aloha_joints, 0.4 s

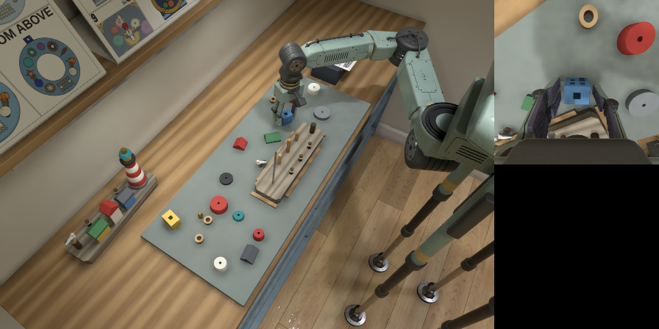R joints 64 97 -86 112 98 -91 76, 679 -62 48, 0 0 -100, -47 -88 0, 56. Torso joints 619. Base. Camera 320 730 977, 32 -48 -82, -84 -54 -1
[1.123, 1.691, -1.503, 1.960, 1.703, -1.587, 1.331, 0.47, 0.619, 0.000, 0.000, 0.000]

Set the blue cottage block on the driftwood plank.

[1.125, 1.690, -1.502, 1.962, 1.703, -1.587, 1.331, 0.23, 0.619, 0.000, 0.000, 0.000]
